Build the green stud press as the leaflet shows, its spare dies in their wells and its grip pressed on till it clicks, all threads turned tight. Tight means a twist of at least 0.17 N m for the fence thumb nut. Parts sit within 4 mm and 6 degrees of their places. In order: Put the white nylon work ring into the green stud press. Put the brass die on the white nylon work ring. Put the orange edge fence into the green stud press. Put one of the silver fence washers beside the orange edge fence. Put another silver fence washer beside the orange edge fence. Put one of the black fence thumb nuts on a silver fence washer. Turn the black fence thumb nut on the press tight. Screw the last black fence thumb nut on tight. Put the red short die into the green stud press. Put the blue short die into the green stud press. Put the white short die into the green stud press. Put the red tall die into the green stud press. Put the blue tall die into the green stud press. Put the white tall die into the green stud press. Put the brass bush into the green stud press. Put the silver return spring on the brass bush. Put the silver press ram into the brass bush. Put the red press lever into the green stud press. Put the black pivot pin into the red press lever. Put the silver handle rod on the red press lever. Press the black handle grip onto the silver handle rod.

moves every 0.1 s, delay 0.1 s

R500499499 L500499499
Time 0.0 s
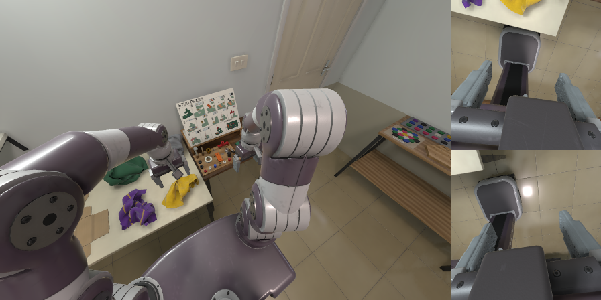C551 R522637342500600501585499552094e524535289 L451631319500600499586500552094e446539260

B500498500
B501493500
B503486499
B504478499
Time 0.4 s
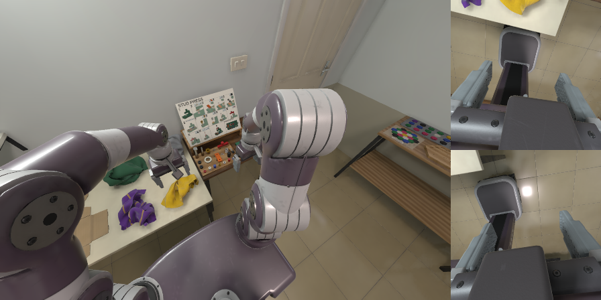C550 R522636343501600501585499552094e525535290 L451630320500600499586500552094e447539261

L502500502 B505471499
B507464499
B508458498
B509452498
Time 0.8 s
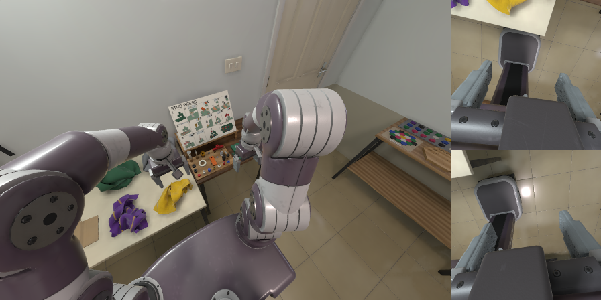C551 R522637342500600501585499552094e524535290 L451631320500600499586500552094e446539260

B509447498
B510442498
R501500500 B511438497
B512434497
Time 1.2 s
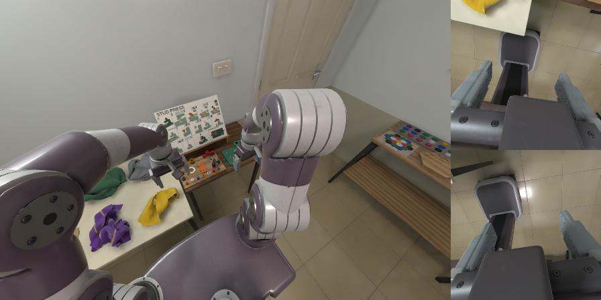C551 R522637342500600501585499552094e524535290 L451631320500600499586500552094e446539260

B513430497
B513428497
B513427497
B513426497
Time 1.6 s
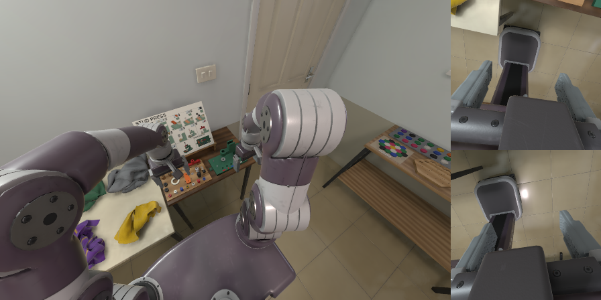C551 R522637342500600501585499552094e524535289 L451631319500600499586500552094e446539259

B513426497
B513427497
B513428497
B513430497
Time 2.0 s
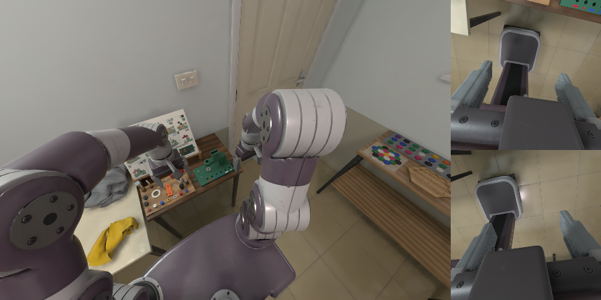C551 R522637342500600501585500552094e521535287 L451631319500600499586500552094e443539257

B512433497
B511437497
B511441497
B510446498
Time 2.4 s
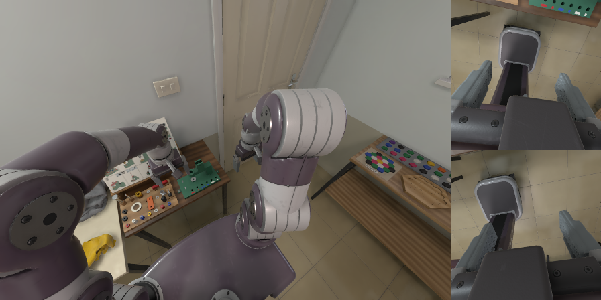C551 R522637342500600500585500552094e523535289 L450631319500600499586501552094e445539259

B509451498
B508457498
B507463498
B505470499
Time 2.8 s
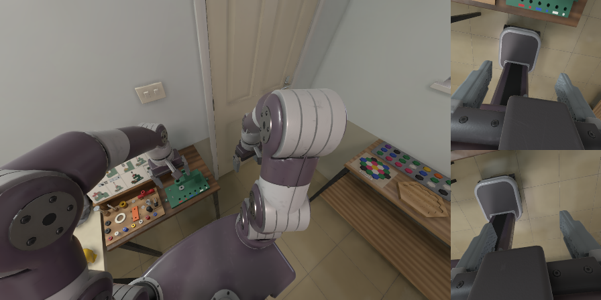C551 R522637342500600500585500552094e523535288 L450631319500600499586501552094e445539259

B504477500
B503484500
B502491499
hold
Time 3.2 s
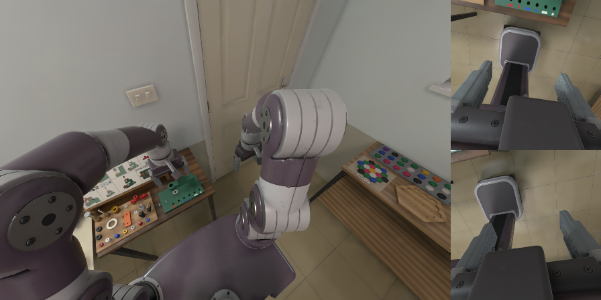C551 R521637342500600500585500552094e523535288 L450631319500600499586501552094e445539259

hold
hold
hold
hold
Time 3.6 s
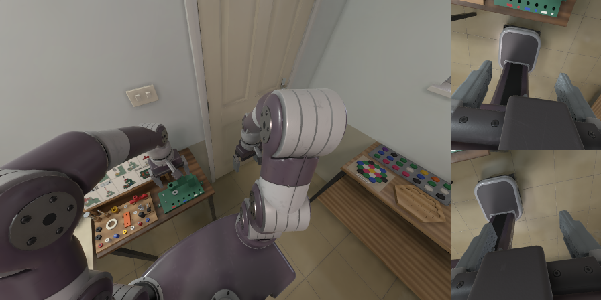C551 R522637342500600501585499552094e524535290 L451631319500600499586500552094e446539260

hold
hold
hold
hold
